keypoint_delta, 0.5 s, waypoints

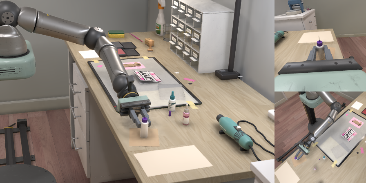R 38 697 1420, 35 28 -89, -93 0 -36, 26. Camera 742, 1 38 93, 100 -2 0

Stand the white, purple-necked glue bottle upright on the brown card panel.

R500500500523500509478500491
